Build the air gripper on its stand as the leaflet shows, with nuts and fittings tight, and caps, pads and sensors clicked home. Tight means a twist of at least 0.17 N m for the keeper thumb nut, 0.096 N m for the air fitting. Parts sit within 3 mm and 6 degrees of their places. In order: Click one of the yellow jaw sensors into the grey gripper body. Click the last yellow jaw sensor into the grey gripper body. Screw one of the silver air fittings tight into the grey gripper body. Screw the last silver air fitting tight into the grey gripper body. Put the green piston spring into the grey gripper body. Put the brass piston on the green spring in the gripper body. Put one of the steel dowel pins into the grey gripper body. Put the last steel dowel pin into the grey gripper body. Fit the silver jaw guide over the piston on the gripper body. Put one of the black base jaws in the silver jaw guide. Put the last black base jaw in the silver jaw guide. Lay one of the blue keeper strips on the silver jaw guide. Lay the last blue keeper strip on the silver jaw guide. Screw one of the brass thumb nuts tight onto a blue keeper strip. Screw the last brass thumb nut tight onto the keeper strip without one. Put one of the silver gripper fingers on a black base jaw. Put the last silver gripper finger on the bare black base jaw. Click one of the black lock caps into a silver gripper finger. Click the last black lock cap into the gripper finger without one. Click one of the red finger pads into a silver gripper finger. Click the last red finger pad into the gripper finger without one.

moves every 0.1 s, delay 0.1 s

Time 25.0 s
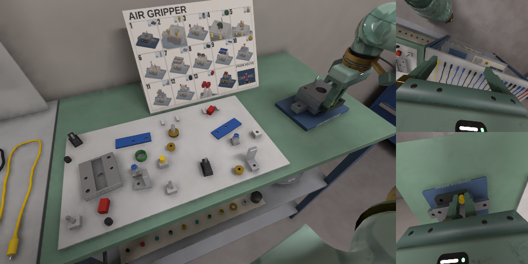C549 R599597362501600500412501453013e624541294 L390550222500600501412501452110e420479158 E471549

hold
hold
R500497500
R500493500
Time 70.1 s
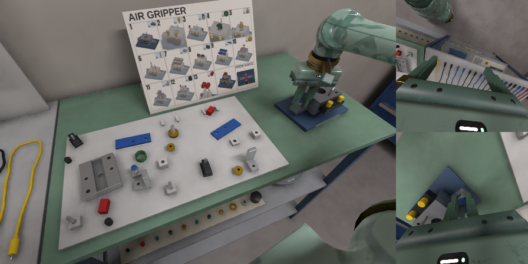C549 R580601367500600500403500525018e617541305 L389551222500600501412500452110e419479158 E471549

R500500501500555501500
R501500501500554501500
R501500501500554501500
R501500501499551501500
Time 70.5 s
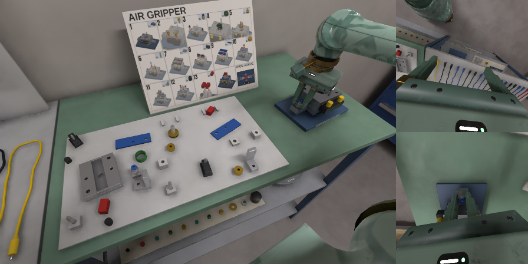C549 R580601367500600500450500587018e617541305 L389551222500600501412500452110e419479158 E471549

R501500501500532501500
R501500501500512500512
hold
hold
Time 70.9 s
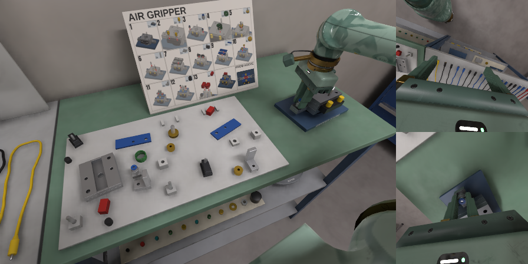C549 R580601367500600500488500599031e617541305 L389551222500600501412500452110e419479158 E471549

hold
R500499499501496500500
R500499499501478500500
R500499499501457500500
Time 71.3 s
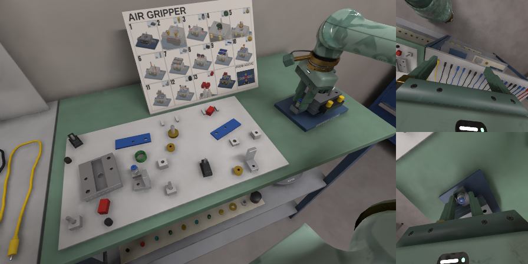C549 R580601367500600500481500598030e617541305 L389551222500600501412500452110e419479158 E471549

R500500500501448499500
R500500500501446499500
R500500500500446499500
R500499500500446499500
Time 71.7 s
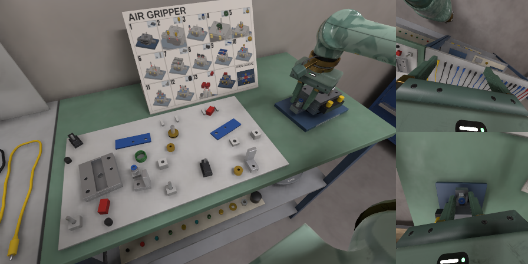C549 R580601367500600501419500558030e617541305 L389551222500600501412500452110e419479158 E471549

R500499499501445500500
R500500499501446500500
R500500500501446499500
R500500500501446499500
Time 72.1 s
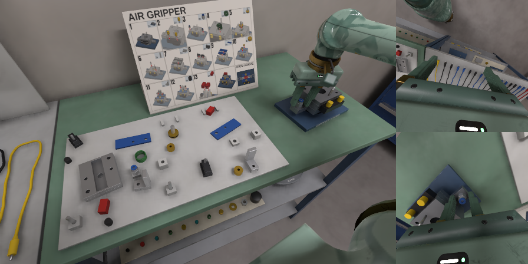C549 R580601367500600500402500481030e617541305 L389551222500600501412500452110e419479158 E471549

R500500500501446499500e500497501
R500499500501446499500
R500499499501446500500
R500500499500446499500
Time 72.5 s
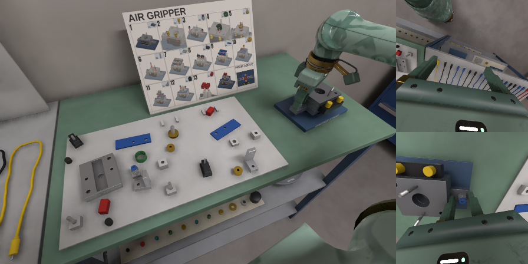C549 R580602368500600501446500416030e617541305 L389552223500600501412500452110e419479159 E471549

R500500500501446499500
R500500500501446500500
R501499500501446500500
R500499500501447499500
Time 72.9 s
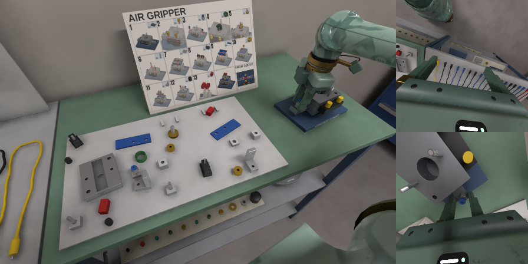C549 R580602368500600500523500403030e617542305 L389552223500600501412500452110e419479158 E471549

R500500499501446499500
R500500499501446499500
R500499500501446500500
R500499500501446500500
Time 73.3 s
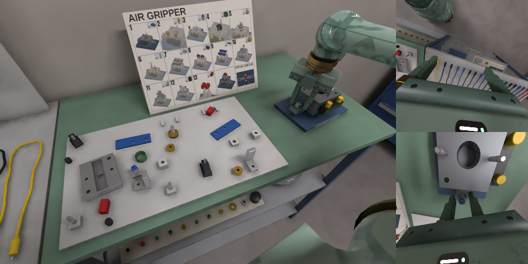C549 R580602367500600500586500449030e617542305 L389552223500600501412500452110e419479158 E471549

R500500500501446499500
R500500500501446499500
R500500500501446500500
R500499499501450500500
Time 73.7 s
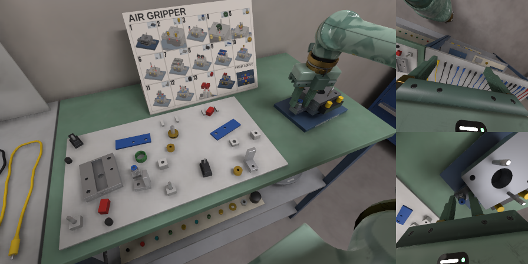C549 R580602368500600500596500527030e617542305 L389552223500600501412500452110e419479158 E471549

R501499499501468500500
R501500500500488500500
R500500500
hold
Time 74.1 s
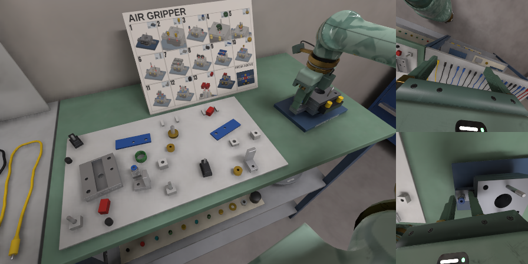C549 R580602368500600500579500561030e617542305 L389552223500600501412500452110e419479158 E471549

hold
hold
hold
R500499500500500500470
hold
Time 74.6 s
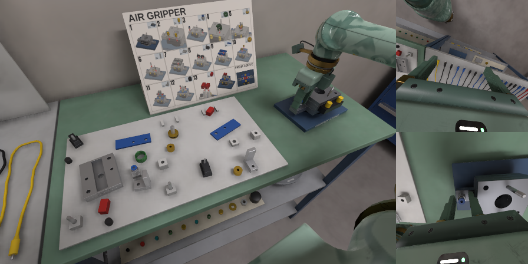C549 R580602367500600500579500561020e617542305 L389552223500600501412500452110e419479158 E471549

hold
R500500500
R500500500500504500500
R500500500500523500500
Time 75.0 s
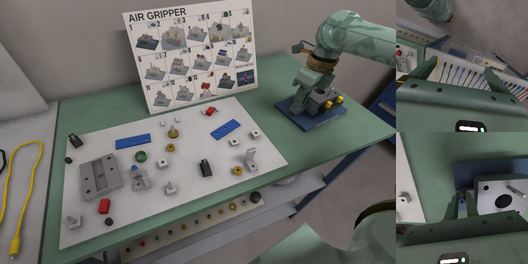C549 R580602367500600500581500559018e617542305 L389552223500600501412500452110e419479158 E471549

R500500500499543500500
R500500500499552500500
R500500500499554500500
R500500500499554501500
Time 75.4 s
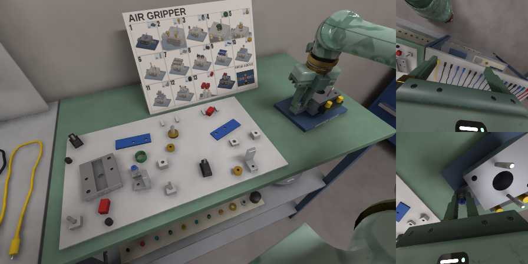C549 R580602368500600500600500493018e617542306 L389552223500600501412500452110e419479158 E471549

R500500500499554501500
R500500500500554501500
R500500500500554501500
R500500500499555501500
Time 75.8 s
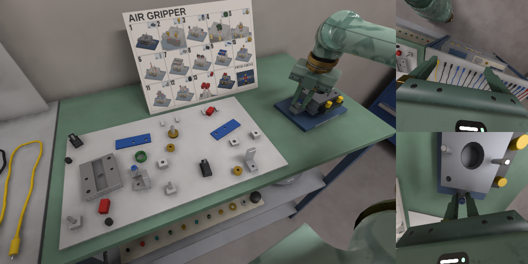C549 R580602367500600500564500423018e617542305 L389552223500600501412500452110e419479158 E471549

R499500500499555501500
R499500500499554501500
R499500500499554501500
R500500500499554501500
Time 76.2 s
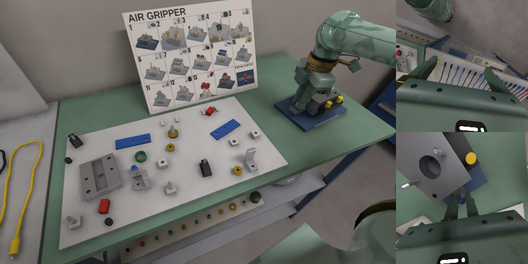C549 R580602367500600500489500401018e617542305 L389552223500600501412500452110e419479158 E471549

R500500500499555501500
R500500500499554501500
R499500500499554501500
R499500500499554501500
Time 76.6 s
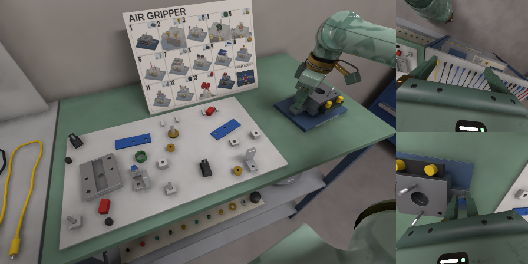C549 R580602367500600501415501447018e617542305 L389552223500600501412500452110e419479158 E471549

R499500500499554501500
R500500500499554501500
R500500500499554501500
R500500501499555501500
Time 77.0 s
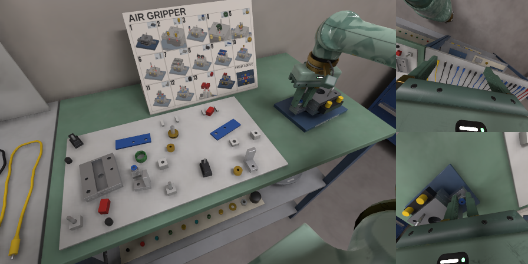C549 R580602367501600500401501515018e617542305 L389552223500600501412500452110e419479158 E471549

R500500501499554501500
R500500501500554501500
R500500500500554501500
R500500500500554501500
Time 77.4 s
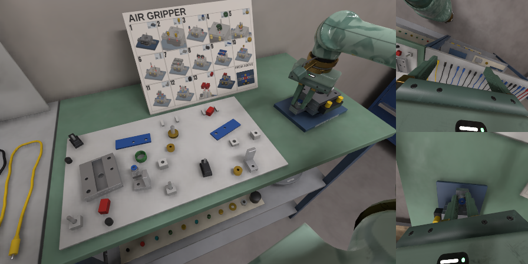C549 R580602367500600500442500581018e617542306 L389552223500600501412500452110e419479158 E471549

R500500500500551501500
R500500500500532501500
R500500500500512500512
R500500500500502500500
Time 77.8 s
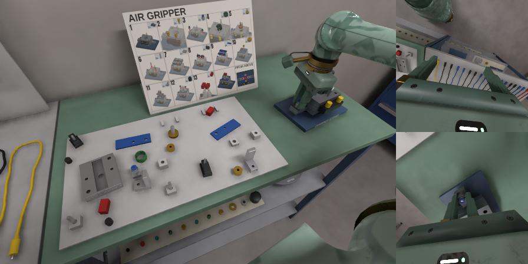C549 R580602367500600500487500599029e617542305 L389552223500600501412500452110e419479158 E471549

hold
hold
R500499500500496500500
R500499500500477500500
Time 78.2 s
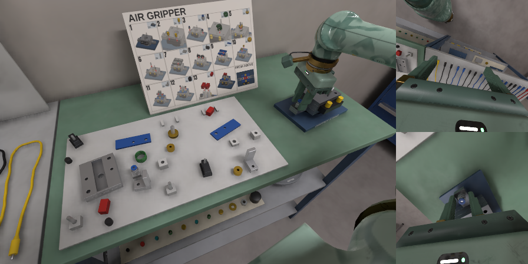C549 R580602367500600500485500599030e617542306 L389552223500600501412500452110e419479158 E471549

R500499500501457500500
R500500500501448500500
R500500499501446499500
R500500499501445499500
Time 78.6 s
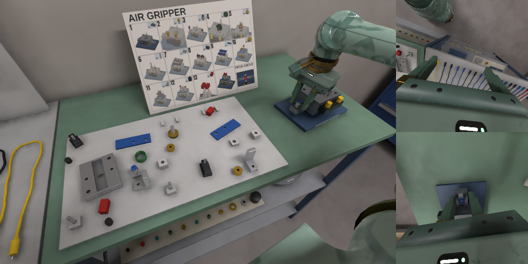C549 R580602367500600500425500566030e617542305 L389552223500600501412500452110e419479158 E471549

R501499500501446499500
R501499500500446500500
R500500500500446500500
R500500500501446499500
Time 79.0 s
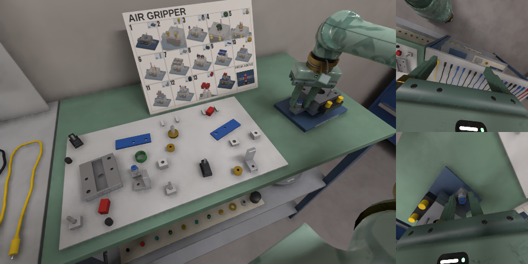C549 R580602367500600500400500491030e617543305 L389552223500600501412500452110e419479158 E471549

R500499500501446499500
R500499499501446499500
R500500499501446500500e501497500
R500500500501446500500
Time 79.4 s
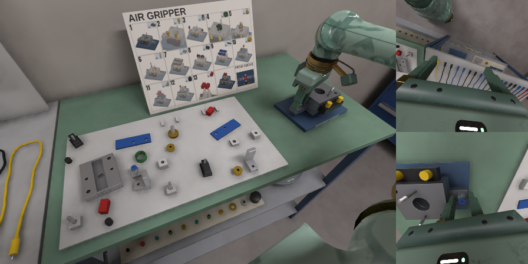C549 R580602367500600500437500422030e617542305 L389552223500600501412500452110e419479158 E471549

R500499500501445500500
R500500499501446499500
R500500500501446499500
R500500500501446499500
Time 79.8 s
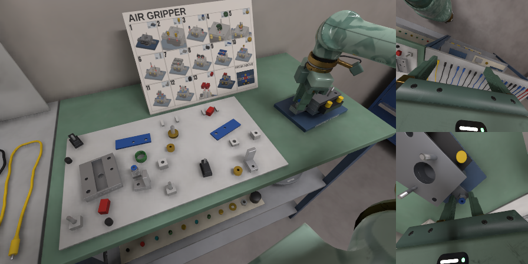C549 R580602367500600500513500401030e617542305 L389551223500600501412500452110e419479158 E471549

R500500500501446499500
R500499500501446500500
R500499499501446500500
R501500499501446499500
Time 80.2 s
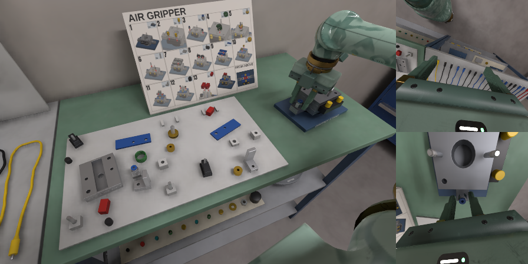C549 R580602367500600500580500440030e617542305 L389551223500600501412500452110e419479158 E471549

R500499500501446499500
R500499500501446500500
R500500500501446500500
R500500500501446499500
